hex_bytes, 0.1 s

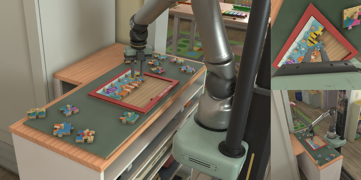R 25 590 1279, 0 100 0, 97 0 25, 30. Base. Camera 643, 1 46 89, 100 -3 0

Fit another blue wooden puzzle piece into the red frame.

88A8627A88068037BDBA9800800800
